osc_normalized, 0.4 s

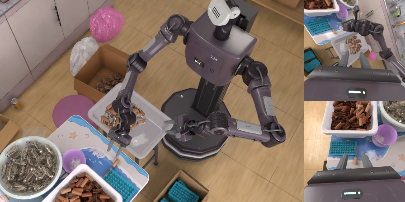R 701 -109 194, 60 7 -80, 11 -99 0, 42. L 512 64 426, 14 -71 -70, -50 -66 57, 34. Camera 1114 387 1842, -40 -28 -87, -64 77 5

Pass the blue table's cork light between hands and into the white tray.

[0.001, -0.003, -0.222, 0.000, 0.000, 0.000, 0.24, 0.000, 0.001, -0.219, 0.000, 0.000, 0.000, 0.39]
